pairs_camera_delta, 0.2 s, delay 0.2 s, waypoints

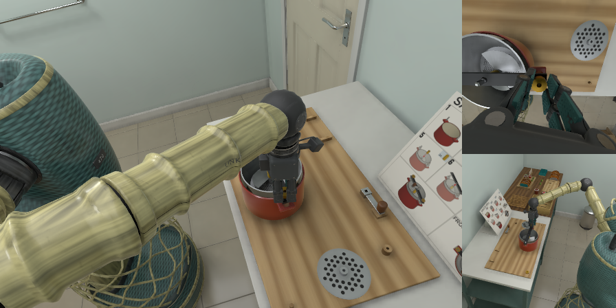R 125 85 686, 15 68 72, -3 73 -68, 25. Camera 747, -16 -68 -72

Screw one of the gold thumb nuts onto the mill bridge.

position x=+0 y=+0 z=+1 rotation rx=+7.2 ry=+32.7 rz=+35.0 grip=-25
